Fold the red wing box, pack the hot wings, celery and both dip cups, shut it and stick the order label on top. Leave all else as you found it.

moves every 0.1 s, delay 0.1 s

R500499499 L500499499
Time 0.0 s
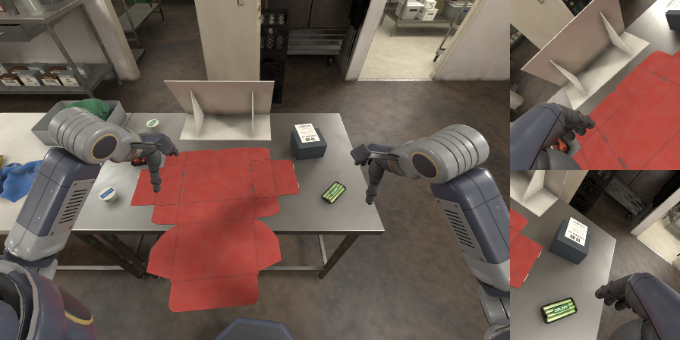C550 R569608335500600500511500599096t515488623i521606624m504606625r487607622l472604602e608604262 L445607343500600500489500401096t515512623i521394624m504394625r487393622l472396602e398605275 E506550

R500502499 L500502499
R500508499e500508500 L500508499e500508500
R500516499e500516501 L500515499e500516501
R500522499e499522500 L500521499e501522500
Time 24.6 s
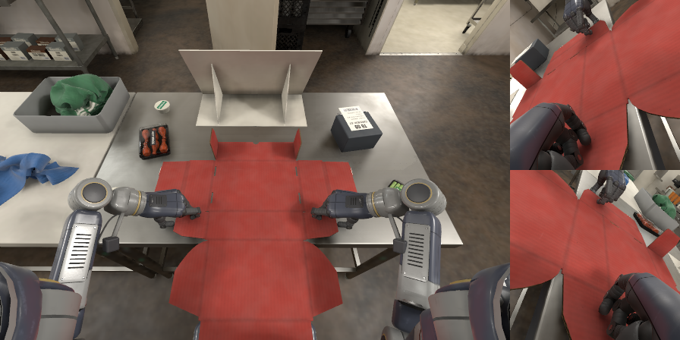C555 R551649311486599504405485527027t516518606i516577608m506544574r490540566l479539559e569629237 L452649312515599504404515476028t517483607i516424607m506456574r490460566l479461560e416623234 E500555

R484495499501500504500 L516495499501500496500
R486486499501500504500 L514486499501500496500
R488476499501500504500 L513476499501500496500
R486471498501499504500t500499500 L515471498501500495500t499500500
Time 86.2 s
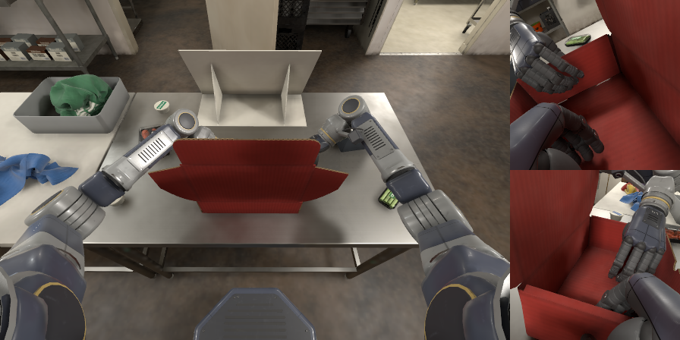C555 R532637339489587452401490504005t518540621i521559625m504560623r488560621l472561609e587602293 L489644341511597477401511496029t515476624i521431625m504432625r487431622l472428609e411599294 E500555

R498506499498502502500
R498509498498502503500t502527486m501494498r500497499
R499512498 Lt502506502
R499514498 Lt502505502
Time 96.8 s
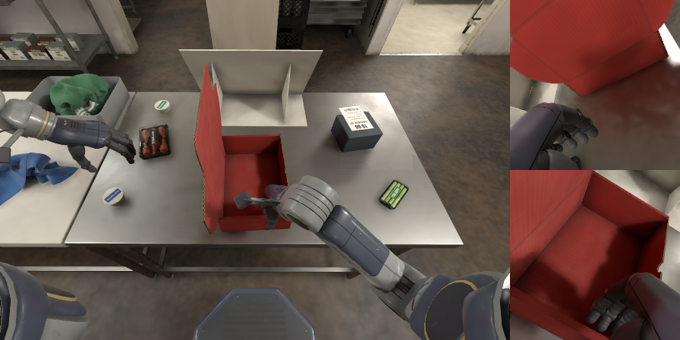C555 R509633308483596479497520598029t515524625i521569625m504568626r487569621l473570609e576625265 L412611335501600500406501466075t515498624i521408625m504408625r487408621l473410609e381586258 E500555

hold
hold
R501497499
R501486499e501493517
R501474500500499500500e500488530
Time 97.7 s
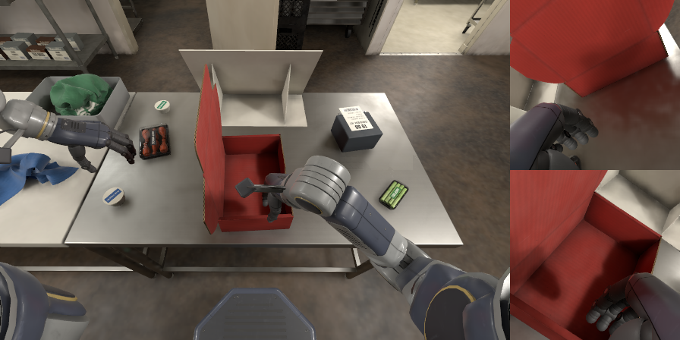C555 R510622309485597478487520597029t515524625i521569625m504568625r487569621l473572609e577619277 L412611335501600500406501466075t515498624i521408625m504408625r487408621l473410609e381587258 E500555

R507501512502482501500
R506502512503481501500
R506502512502482501500
R506501511502482501500
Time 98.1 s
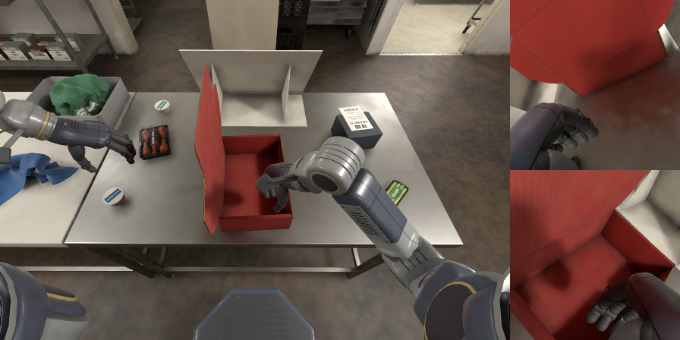C555 R513622316491597478457516589029t515524625i521569625m504568625r487569621l473572609e583617276 L412611335501600500406501466075t515498624i521408625m504408625r487408621l473410609e381587258 E500555

R506501511503482501500
R506501511503482501500
R506501511502482500500
R506500512502482500500e510489509
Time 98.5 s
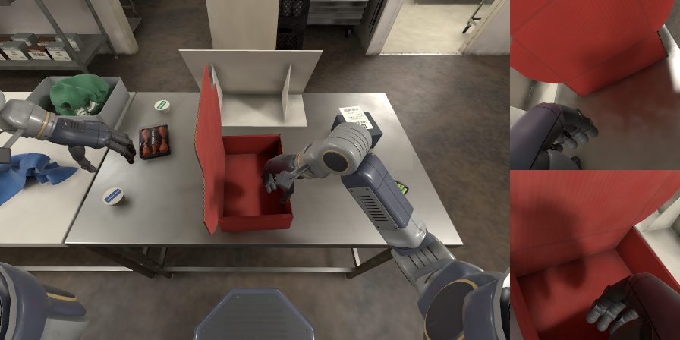C555 R515622321496598480433513574029t515524625i521569625m504568625r487569621l473572609e587615278 L412611335501600500406501466075t515498624i521408625m504408625r487408621l473410609e381587258 E500555

R506499511502482501500
R506498511502482501500
R506497511502482501500
R506497511502482501500
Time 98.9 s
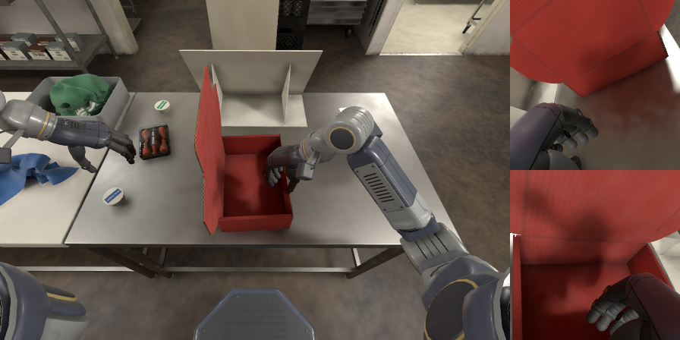C555 R518622327501598482415510552029t515524625i521569625m504568625r487569621l473572609e590610282 L412611335501600500406501466075t515498624i521408625m504408625r487408621l473410609e381587258 E500555

R506497511502482501500
R505497511502481501500
R506497511503481500500
R506497511503482500500
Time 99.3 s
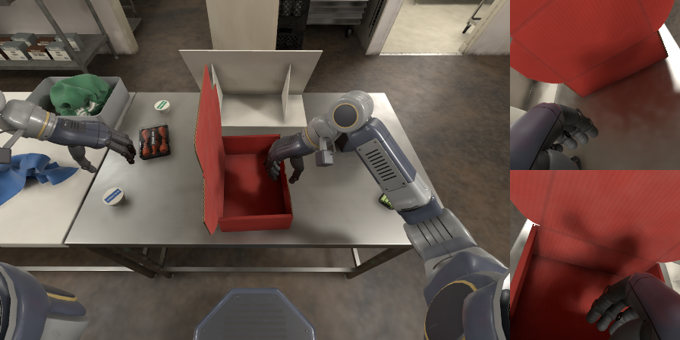C555 R520621331504599485405508529029t515524625i521569625m504568625r487569621l473572609e590606286 L412611335501600500406501466075t515498624i521408625m504408625r487408621l473410609e381587258 E500555

R506497511502482501500
R506498510502483501500
R505506508502487500500
R503513505501491500500
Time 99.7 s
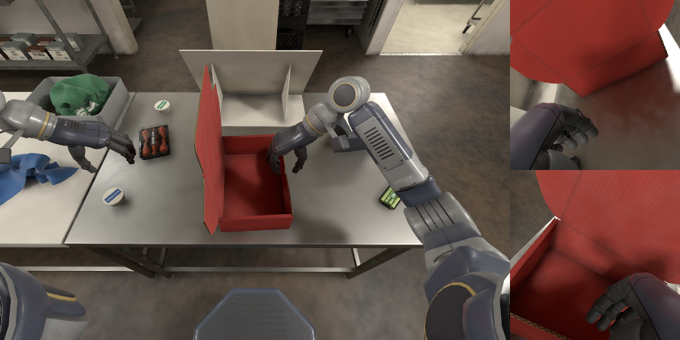C555 R522620337507599490400507502029t515524625i521569625m504568625r487569621l473572609e590601292 L412611335501600500406501466075t515498624i521408625m504408625r487408621l473410609e381587258 E500555

R502510501
hold
R501500499501500500500
hold
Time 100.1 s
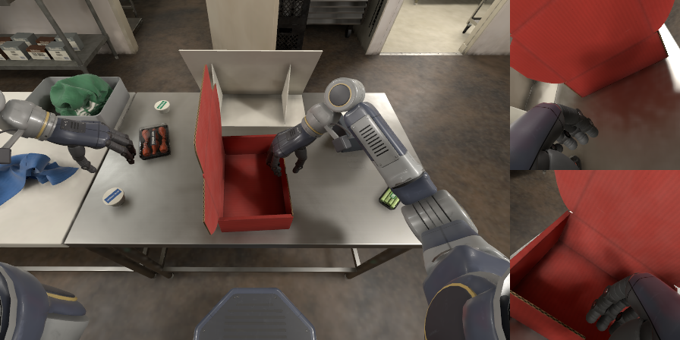C555 R523624338507599492400507494029t515524625i521569625m504568625r487569621l473572609e589601293 L412611335501600500406501466075t515498624i521408625m504408625r487408621l473410609e381587258 E500555

R501501499t500505500i500496500m500497500r501496500l500496500
R500511498t500506500m500496500l500495500e502503497
R499521497500501500500t500506500i500496500m500496500r500496500l500495500
R500521497t500505500i500495500m500496500r500496500l500495500
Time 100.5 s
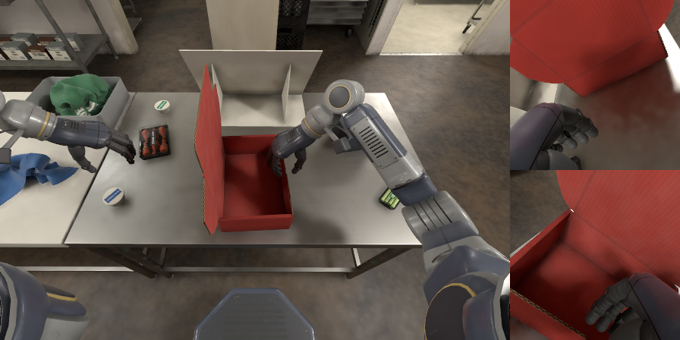C555 R523627338508599492400507494022t515529625i521566625m504566625r488566621l473568609e590603291 L412611335501600500406501466075t515498624i521408625m504408625r487408621l473410609e381587258 E500555

R501516498t500504500m500496500r500496500l500496500
R501511498t500505500i500495500m500496500r500496500l500496500
R501506499t500505500i500495500m500496500r500496500l500496500
Rt500505500i500495500m500496500r500496500l500496500
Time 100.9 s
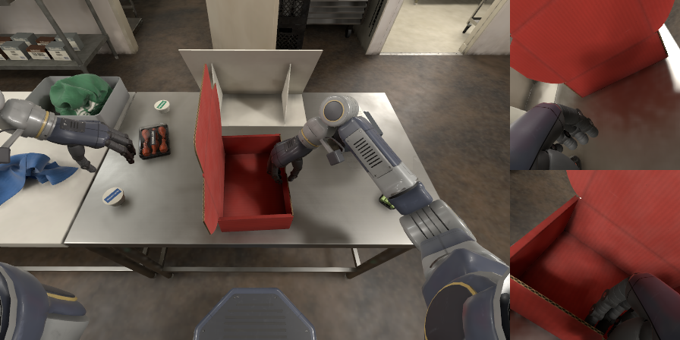C555 R523634337507599492400507495012t515534625i521560625m504561625r488561621l473563609e589605289 L412611335501600500406501466075t515498624i521408625m504408625r487408621l473410609e381586258 E500555

Rt500505500i500495500m500496500r500496500l500496500
Rt500505500i500495500m500496500r500496500l500496500
Rt500505500i500495500m500496500r500496500l500496500
R500499497500503500500t500500499i500495500m500495501r500496500l500496500
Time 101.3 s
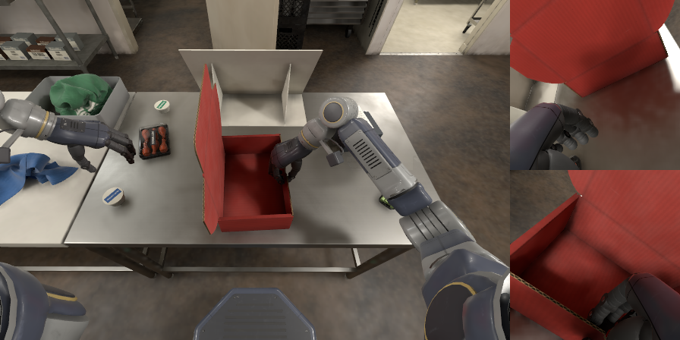C555 R523634338507599492400507495002t515539625i521555626m504556625r488557621l473558609e589605289 L412611335501600500406501466075t515498624i521408625m504408625r487408621l473410609e381586258 E500555

R500500495500507500500t500500499i500499499m500495500r500495500l500496500
R499500492500510500500t500506498i500497498m500500499r500493500l500494500
R498500489500513500500t501514496i500496498m500501498r500495500
R497500488500516501500t502520494i499493498m500500499r500498499
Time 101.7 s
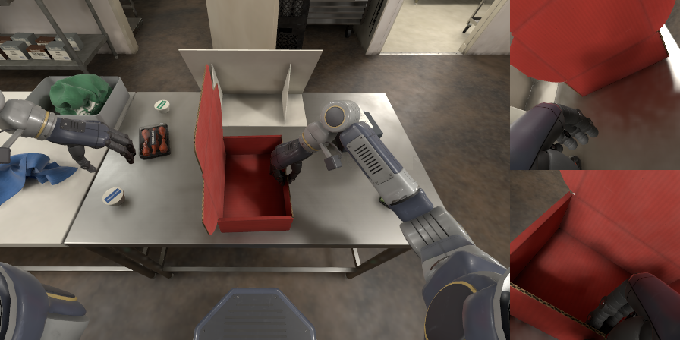C555 R523634336507599491400507504001t514536625i521552625m504553626r487553622l473553609e589607286 L412611335501600500406501466075t515498624i521408625m504408625r487408621l473410609e381586258 E500555

R497500488500518500500i499493498m500498499r501496498l500499500
R496500488500518500500t502517494i499492497r501495498l500499500
R494500488500518500500i499491496r501496498e497511482
R493500488500518500500l501498499e496510484
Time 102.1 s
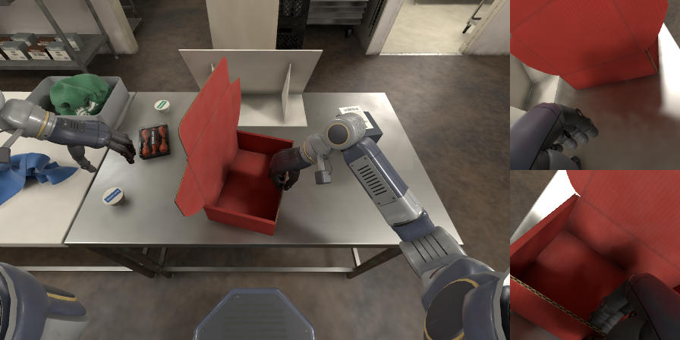C555 R521634331504599490405507530000t514539625i521552625m504553625r487552622l472552610e589614277 L412611335501600500406501466075t515498624i521408625m504408625r487408621l473410609e381586258 E500555

R492500489500518500500
R492500489500519500500
R491500490500519500500
R490500491500518500500
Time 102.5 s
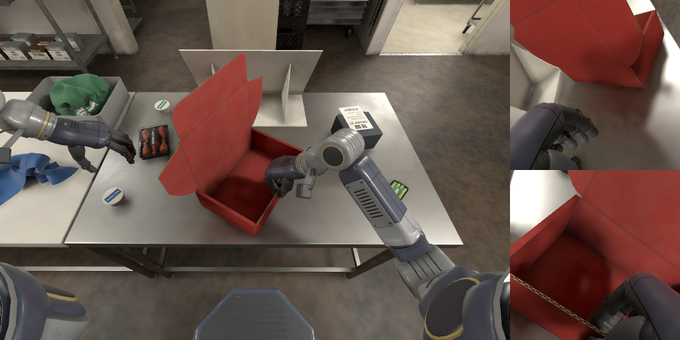C555 R516634326500599489419507558000t514539625i520552625m504553624r487552622l472551609e584620269 L412611335501600500406501466075t515498624i521408625m504408625r487408621l473410609e381587258 E500555

R489500491500518500500
R489500492500518500500r500498499
R488500493500518500500
R488500494500518500500
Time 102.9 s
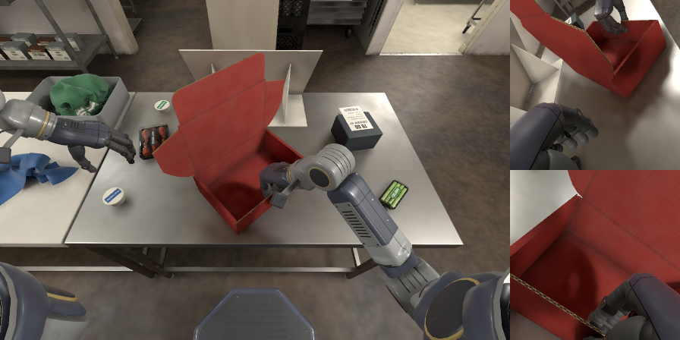C555 R511634323497599489438507578000t514539625i520552625m504553624r487552622l472551609e578624266 L412611335501600500406501466075t515498624i521408625m504408625r487408621l473410609e381587258 E500555

R487500494500518500500
R487500495500518500500
R487500497500518500500
R486500498501518500500
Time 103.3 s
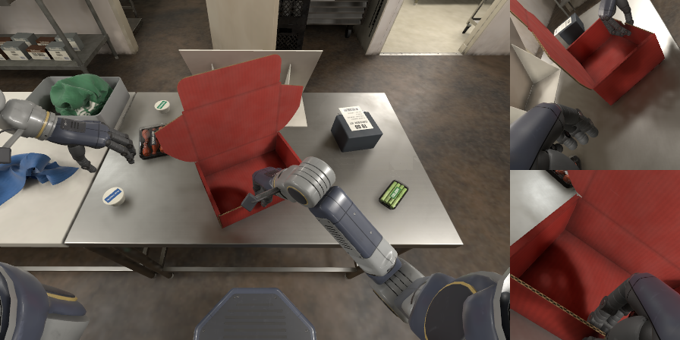C555 R506634321495599490459507591000t514539625i520552625m504553624r487552622l472551609e574625266 L412611335501600500406501466075t515498624i521408625m504408625r487408621l473410609e381587258 E500555

R486500498501519500500e489496518
R486500500500519500500e487494521
R486500501500518500500e483494520
R486500501500518500500t501517494l500499500e482494520
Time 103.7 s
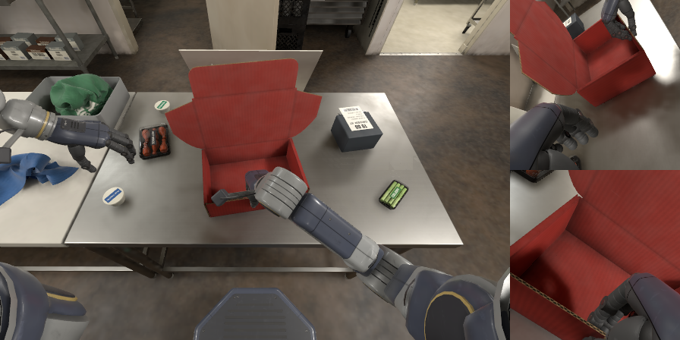C555 R499634321492599492486507599000t514539625i520552625m504553624r487552622l472551609e568624274 L412611335501600500406501466075t515498624i521408625m504408625r487408621l473410609e381587258 E500555

R487500502500518500500
R488500503500517500500
R489500503500515500500
R492500503500511500500
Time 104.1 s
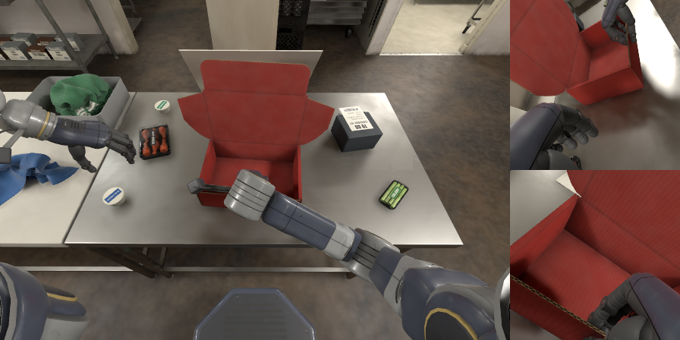C555 R493634322491599494513507599000t514539625i520552625m504553624r487552622l472551609e560621282 L412611335501600500406501466075t515498624i521408625m504408625r487408621l473410609e381587258 E500555

R494500502500508500500
hold
hold
R501500499500501501500
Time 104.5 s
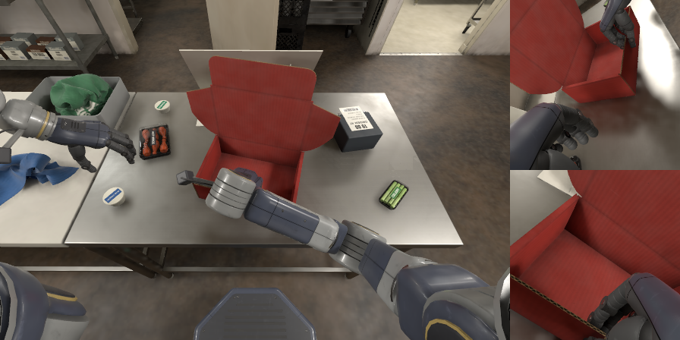C555 R490634323490599495525507597000t514539625i520552625m504553624r487552622l472551609e555619285 L412611335501600500406501466075t515498624i521408625m504408625r487408621l473410609e382587258 E500555

hold
hold
Rt501513496i500493497r501499500 Lt500504500i500496500m500496500r500496500l499493497
Rt500504499i500498499m500499500r500499500l500499500 Lt500509500i500492500m500491500r500491500l499490496
Rt500499500i500501500m500501500r500501500l500501500 Li500492500
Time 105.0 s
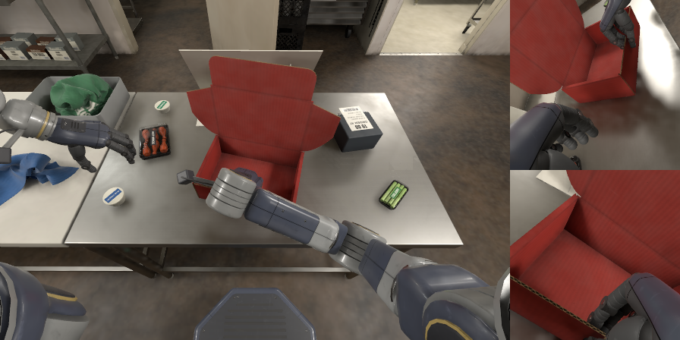C555 R490634323490599495526507596000t514539625i520552625m504553624r487553622l472551609e555619285 L412611335501600500406501466079t515500624i521406626m504406625r487406622l473408608e381587258 E500555

Rt500498500i500502500m500502500r500502500l500502500 Li500495500
Rt500497500i500503500m500504500r500504500l500503500
Rt500496500i500504500m500505500r500505500l500505500
Rt501489499i500512500m500512500r500511500l500514500
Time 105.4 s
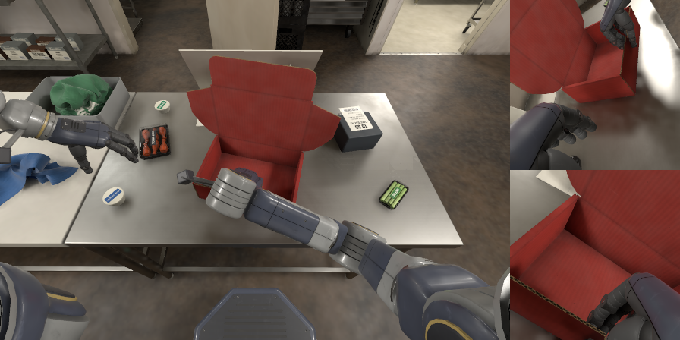C555 R490634323490599495526507596004t514536625i520554625m504556624r487555622l472553610e555619285 L412611335501600500406501466093t515507624i521399625m504400625r487399621l472400605e381587258 E500555

Rt501483499i500520500m500519500r500520500l499520500
Rt501477499i500520501m500522501r500524500l499523501
Rt500474499i500527500m500523501r501526499l500526499
Rt500474500i500528500m500525501r501521500l498526495
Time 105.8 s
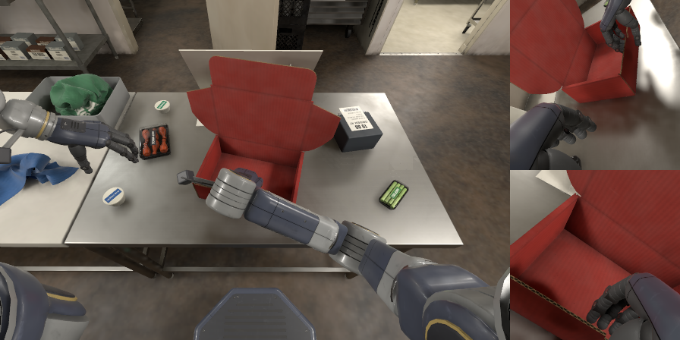C555 R490634323490599495526507596045t515516624i520575626m504577625r487578622l471577611e555619285 L412611335501600500406501466093t515507624i521399626m504400625r487399621l472400605e381587258 E500555

Ri500519500m500520500r501518499l501518495
Rt500489500i500511500r500512500l501510496
hold
hold
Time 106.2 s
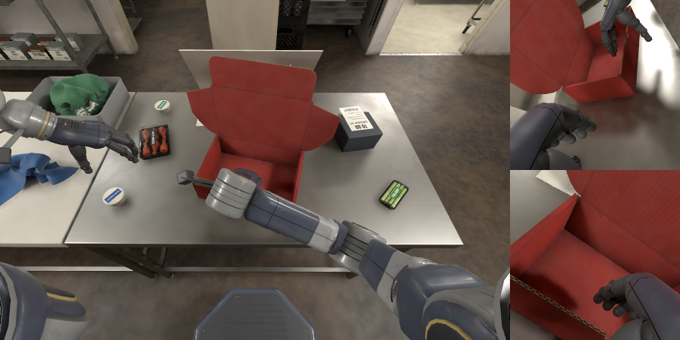C555 R490634323490599495526507596092t515493625i521600626m504600625r488600622l472599605e555619285 L412611335501600500406501466093t515507624i521399626m504400625r487399621l472400605e381587258 E500555

hold
Rl500502499
hold
R501497499
R501485499
R500473499e495485521
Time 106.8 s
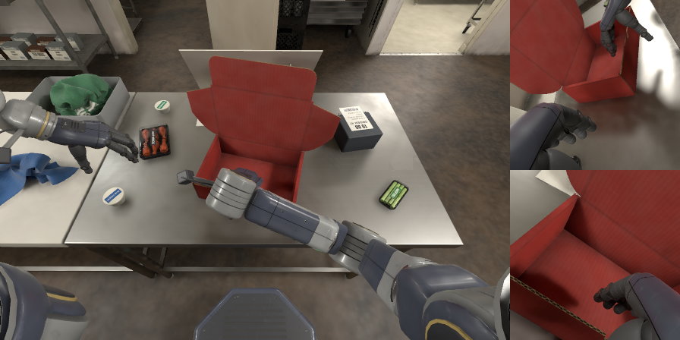C555 R490634323490599495526507596093t515493624i521600626m504600625r488601622l472601604e555619285 L412611335501600500406501466093t515507624i521399626m504400625r487399621l472400605e381587258 E500555

R499471499500499500500e508463545
R501475500e519445557
R506478500e517446546
R506478499e511455531 L501499499
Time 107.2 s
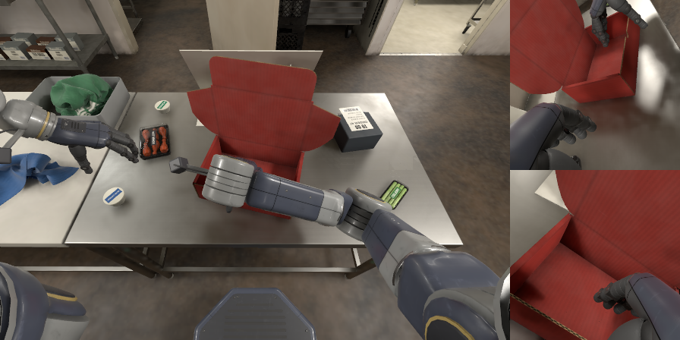C555 R490622323490599496525506597093t515493624i520600626m504600625r488601622l472601604e560599306 L412611335501600500406501466093t515507624i521399626m504400625r487399621l472400605e382587258 E500555

R517479498500495500500e524461520
R535483498501488499500e548463509
R548490498501485499500e568468496
R554496498500483499500e574481478
